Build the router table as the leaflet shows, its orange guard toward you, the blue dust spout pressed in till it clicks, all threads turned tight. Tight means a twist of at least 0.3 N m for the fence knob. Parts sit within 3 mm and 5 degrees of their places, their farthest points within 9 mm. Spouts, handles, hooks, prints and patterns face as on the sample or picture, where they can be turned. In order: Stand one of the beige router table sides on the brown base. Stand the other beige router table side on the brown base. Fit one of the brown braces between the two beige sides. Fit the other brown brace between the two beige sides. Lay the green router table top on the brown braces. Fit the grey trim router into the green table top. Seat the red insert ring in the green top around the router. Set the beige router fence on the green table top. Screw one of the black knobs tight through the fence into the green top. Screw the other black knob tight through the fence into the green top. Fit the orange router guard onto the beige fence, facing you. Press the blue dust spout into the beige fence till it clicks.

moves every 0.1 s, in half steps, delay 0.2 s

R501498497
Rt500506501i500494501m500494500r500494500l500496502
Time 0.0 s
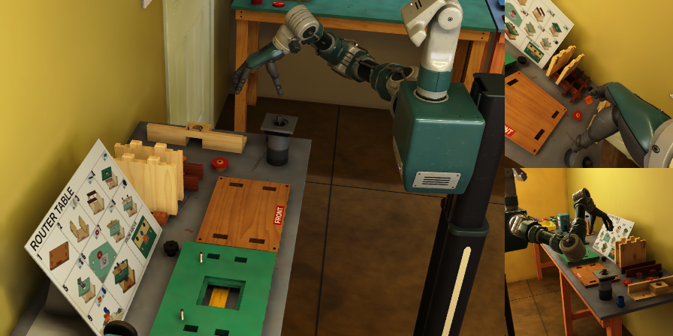C533 R511707675500600500400500503096t515488623i521606624m504606625r487607622l472604602e579706725

R503496497t500511501i500489501m500488500r500488500l500491504
Rt500511501i500488501m500488500r500488500
Rt500512500i500488500m500488500r500488500
Rt500512500i500489500m500488500r500488500l501495503
Rt500512500i500489500m500488500r500488500l501490503
Rt500512500i500489500m500488500r500488500l501485503
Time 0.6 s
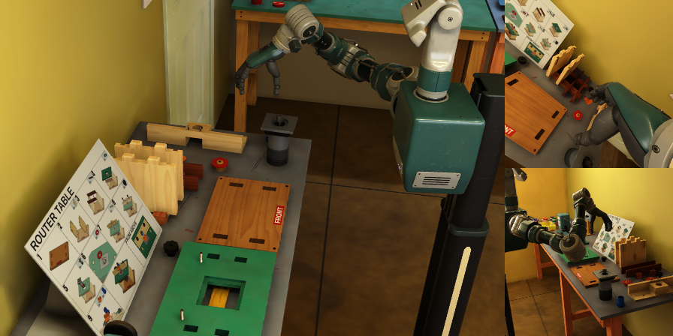C533 R511707674500600500400500503072t515503624i521589626m504591625r488591622l472595606e579706725

Rt500511500i500489500m500488500r500488500l500485501
Rt500510500i500488500m500488500r500488500l500488500
R503498495t500509500i500494500m500495500r500495500l500490500
Rt500502500i500495500m500495500r500495500l500496500
R503498495t500503500r500498500l500497500
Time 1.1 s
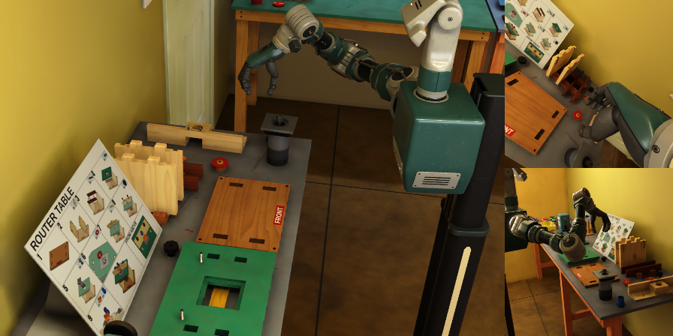C533 R511707674500600500400500503034t515521624i521571626m504571625r488571622l473574609e579706725

Rt500502499i500497499m500499499
Rt501512497i500493498m500497499
Rt500502500i500499500m500499500 B501500500
Rt500506499i500497500m500497500 B508502501
Rt499496502i500503501m500501501 B519504504
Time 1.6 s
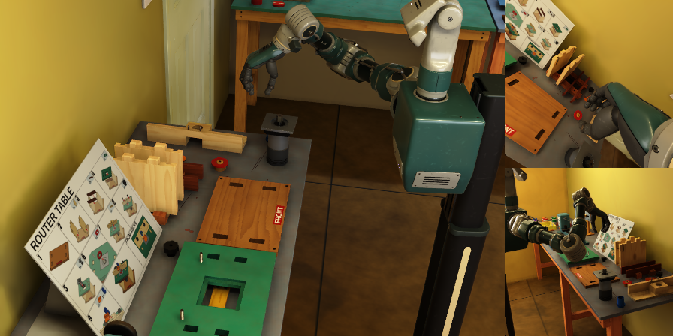C533 R511707674500600500400500503021t516530623i521565624m504567625r488569622l473571609e579706725

Rt500497501 B532507507
B542509509
B548511509
Ri500501500 B549511509
B546510509
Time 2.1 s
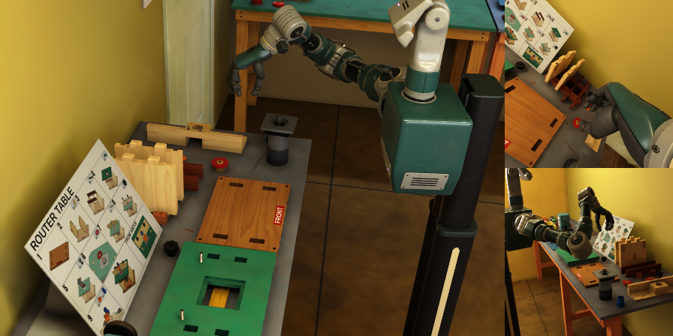C533 R496707670500600500400500501027t515526624i521567625m504568626r488569622l473571609e559706721

B538508508
B527506505
B514503502
hold
hold
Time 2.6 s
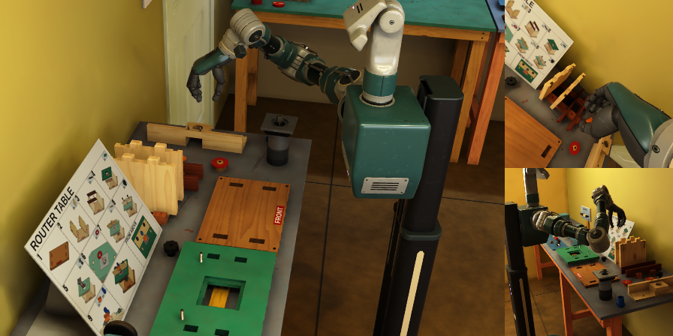C533 R474707662501600500400501499027t515526624i521568625m504568626r488569622l473571609e540705717

hold
hold
hold
hold
hold
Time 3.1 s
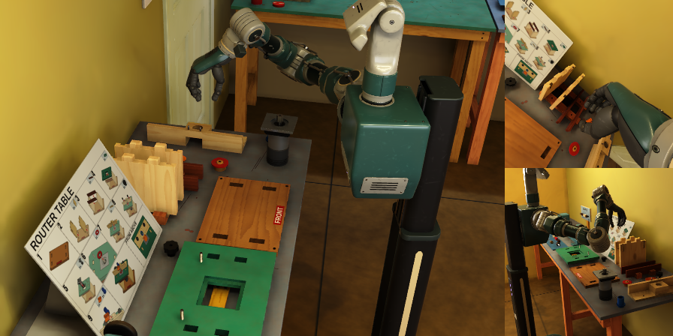C533 R475707663500600500400500499027t515526624i521568625m504568626r488569622l473571609e540706717

hold
hold
R501500496
R502500493497500499500
R503500489493502498500
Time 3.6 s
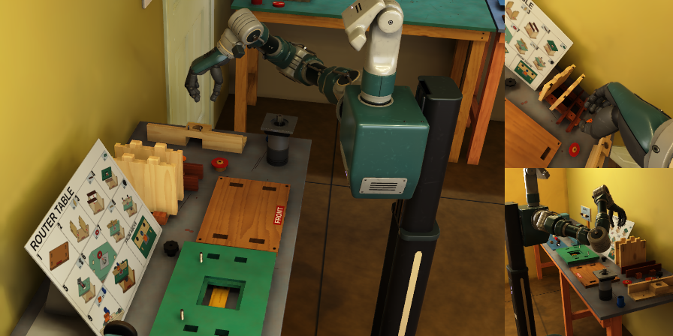C533 R474707662500600500400500499027t515526624i521568625m504568626r488569622l473571609e539706716

R503500484491502499500e508496504
R503502478489504497500e503494501
R504502473486504496500e506494505
R505504469481506493500e503496501
R506504467479508492500e505494503
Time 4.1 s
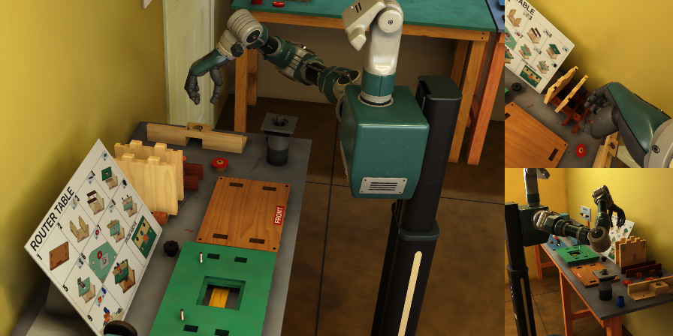C533 R475708657503599490400503501027t515526624i521568625m504568626r488569622l473571609e539705716

R509504462475508489500e500496500
R509502457473510488500e503494503
R511502455470512486500e506494505
R514500452467514483500e503492501
R515500449466514479500e503494503
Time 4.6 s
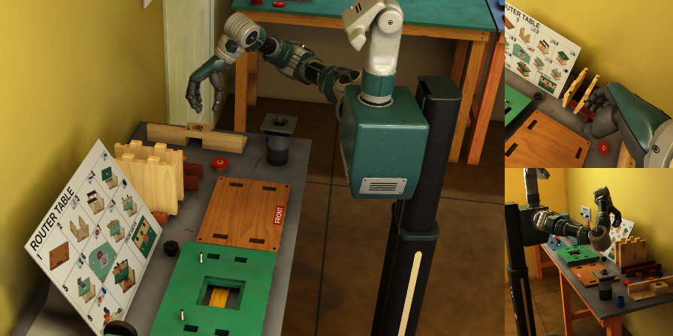C533 R476708648510595469401513508027t515526624i521568625m504568626r488569622l473571609e539704716

R517498446463516476500e503490501
R516494445462520472500e501490502
R518492444461524468500e501492502
R520490443459524465500e503492503
R520488443458526459500e506488505
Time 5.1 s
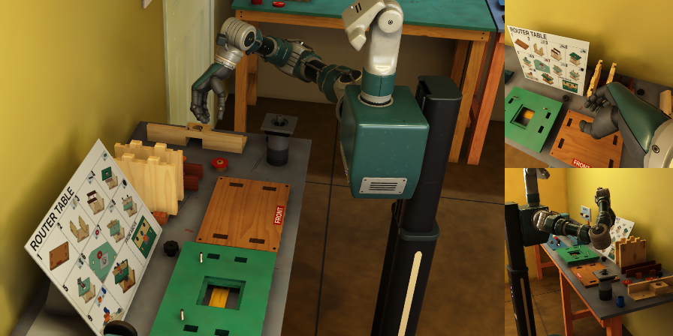C533 R480707633522576438409538515027t515526624i521568625m504568626r488569622l473571609e538702716

R520484445456530455500e505486503
R519482448456532449500e503492501
R517478448459534444500e501490502
R514476452459536437500e501488502
R511474455460538433500e503490503
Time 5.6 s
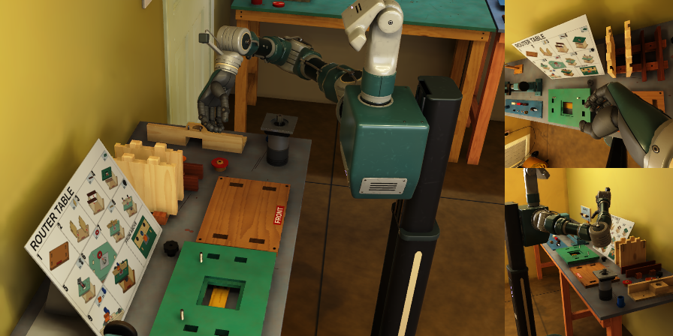C533 R485701617523531408442581513027t515526624i521568625m504568626r488569622l473571609e537699717

R506474460460538427500e503488501
R503472463462540420500e503490503
R499474469465542415500e503488501
R493476473465540410500e503486501
R488478476466540406500e506484505
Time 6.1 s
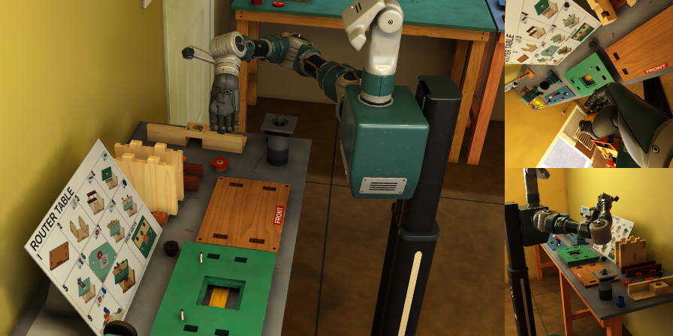C533 R484693609498493400501600493027t515526624i521568625m504568626r488569622l473571609e537696717

R486482481469540401500e506488505
R481486487469540395500e503490501
R476488491469540390500e503490501
R473492494469538388500e503488503
R474496498470536386500e506488505
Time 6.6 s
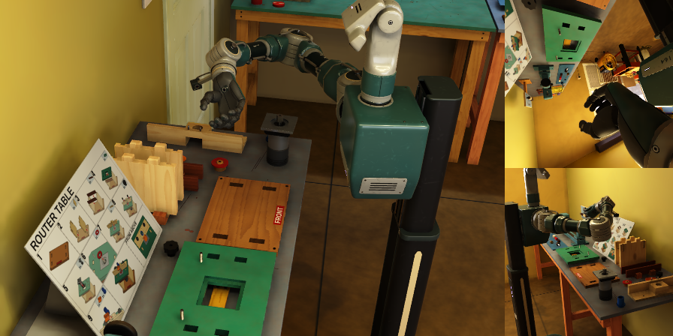C533 R477689605451488414568557454027t515526624i521568625m504568626r488569622l473571609e537693717

R471502501469534382500
R470504505466534379500
R467510508463534377500
R466514511463534375500
R466522511459536372500
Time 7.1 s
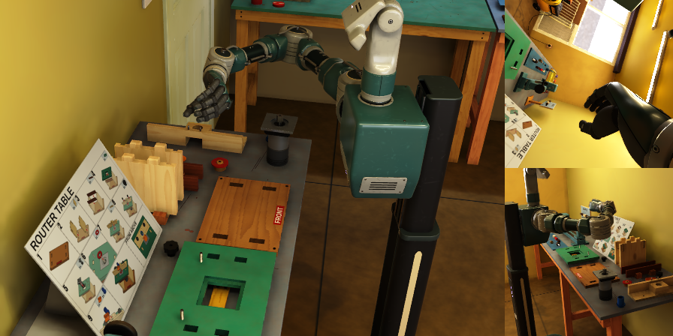C533 R468691607434529431559463428027t515526624i521568625m504568626r488569622l473571609e538691717

R460530513454542370500
R451536509459550383500
R442532502477554419500
R437514493501552462500e469456482
R436492489521546493500e458458473
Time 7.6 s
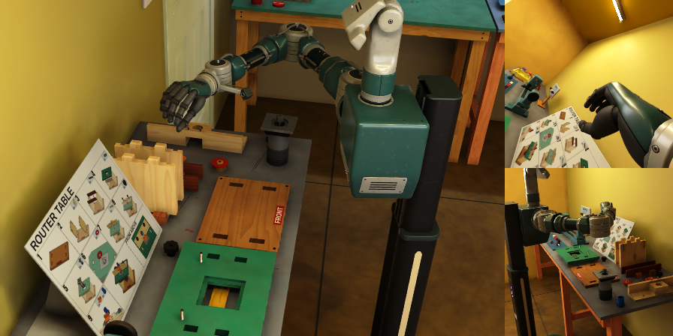C533 R455701611455564437462423449027t515526624i521568625m504568626r488569622l473571609e537687717

R438480490533542506500e452466469
R446470494539538511500e454466468
R458468499542536512500e456468466
R469468501543534509500e457468463
R478472505542532506500e461466462
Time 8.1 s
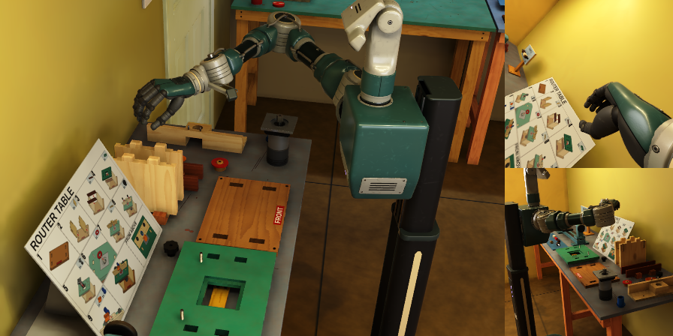C533 R441697612439574472447435445027t515526624i521568625m504568626r488569622l473571609e526677709

R488478508539532498500e465462461
R498490513533536485500e466460458
R507510521518546469500e469454455
R512536530496560453500e475450455
R515550535477572448500e483452459
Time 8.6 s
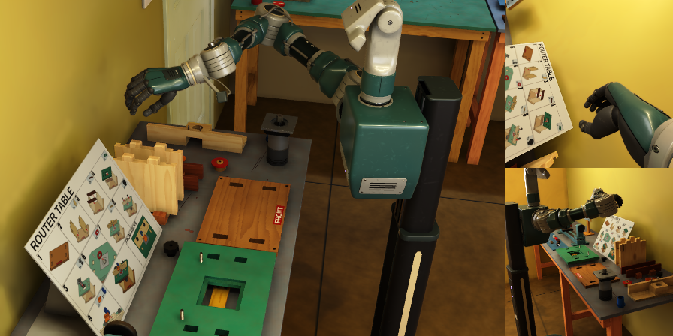C533 R438694617444582514425458450028t515526624i521568625m504568626r488569622l473571609e516667699

R518550536468576453500e491454465
R520540538470576464500e497458470
R522532537474576471500e498462473
R522524535478574476500e498464473
R522518535481572481500e500466475
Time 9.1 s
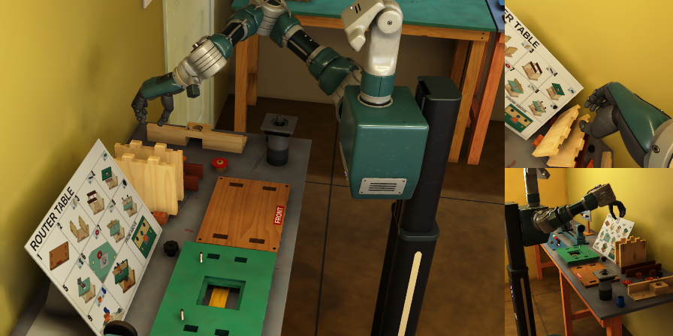C533 R444706627489599512402487516028t515526624i521568625m504568626r488569622l473571609e514656690

R522512535485572486500e503468476
R524506536490570488500e503470476
R524498535493568492500e503470476
R523494533496564495500e503472478
R524492530497560497500e504474480
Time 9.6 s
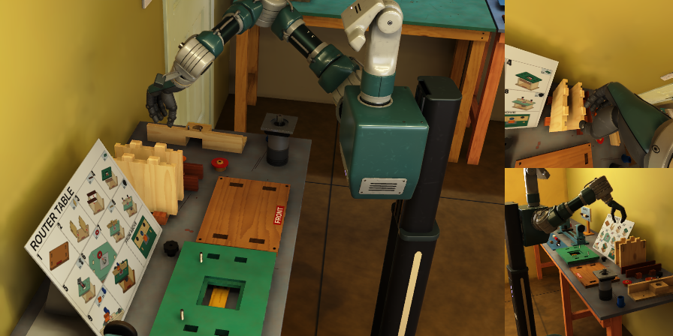C533 R450709636505600500430503571028t515526624i521568625m504568626r488569622l473571609e515647684

R524490528499558498500e505476482
R523488526502554499500e505478482
R522488522503550501500e505480482
R519484521503544503500e505482484
R519484519504540501500e506484486
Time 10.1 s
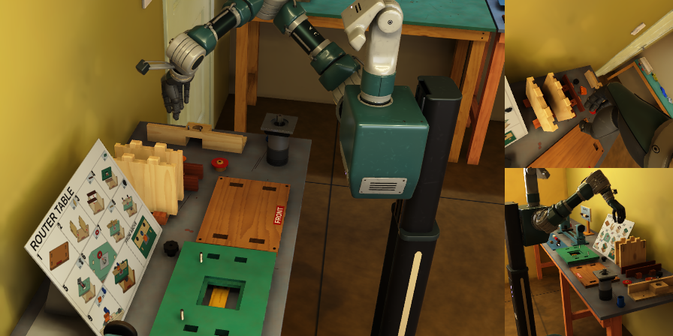C533 R456706643504600496473505596028t515526624i521568625m504568626r488569622l473571609e516641679

R520484517504536501500e504486486
R517486514505532503500e503490489
R516488510505528503500e503490491
R513488508504524501500e501492491
R511490507503520501500e502494493
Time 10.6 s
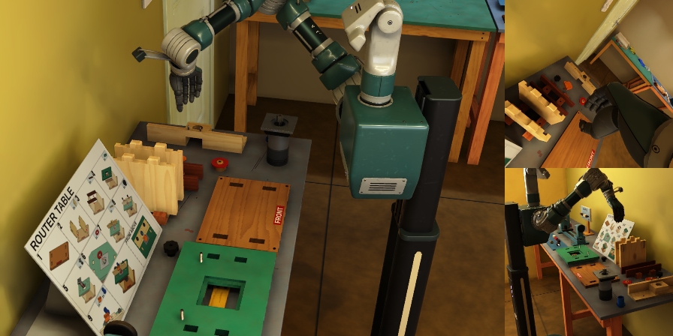C533 R460702648501600499506501600028t515526624i521568625m504568626r488569622l473571609e518637676

R510492505503514501500
R508494504503510501500
hold
R503498497
hold
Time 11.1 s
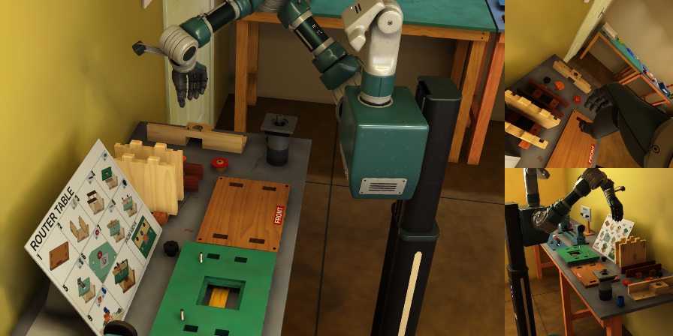C533 R461701649500600501516499599028t515526624i521568625m504568626r488569622l473571609e519636675

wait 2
R485494500
R464494505
R437520507500502500500
R420552511
R416578512e442552468
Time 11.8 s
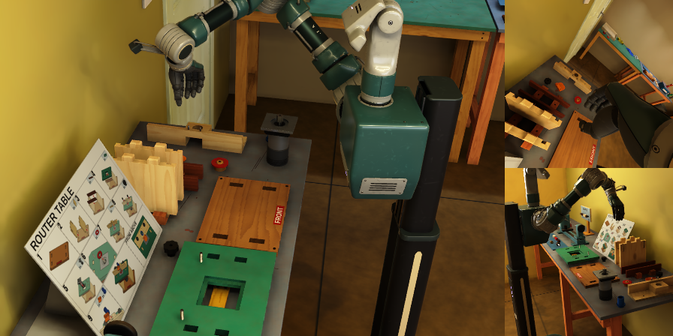C533 R457700650500600500516500599028t515526624i521568625m504568626r488569622l473571609e515638673

R422588512e444556468
R437594507e448570481
R454594506e453576492
R471580503e467562496
R487558500
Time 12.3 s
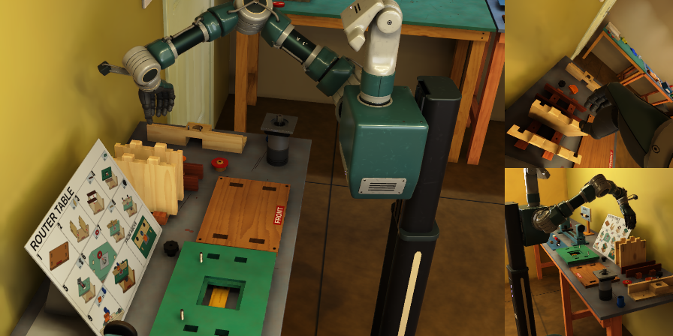C533 R437721653501600501517499599028t515526624i521568625m504568626r488569622l473571609e501654667

R499530496
R503510497
hold
hold
R500528500e490532509
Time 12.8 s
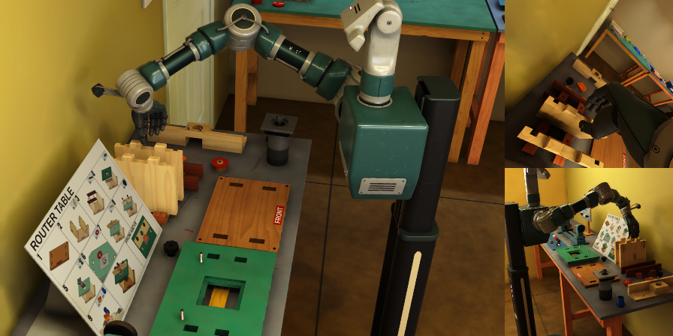C533 R434732654500600501517499599028t515526624i521568625m504568626r488569622l473571609e499659666

R501560502e485550513
R501590502498500501500e481558506
R502594499e482562504
R504584499e482566504
R504566499
